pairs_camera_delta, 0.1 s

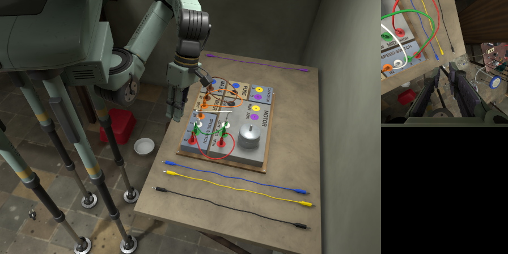R -38 -43 847, -17 83 53, -56 36 -75, 20. Base. Camera 845, 0 -65 -76

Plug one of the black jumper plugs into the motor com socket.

position x=-21 y=+48 z=-36 rotation rx=+4.0 ry=-2.7 rz=-1.6 | base forward=+0 left=+0 turn_left=+0.0
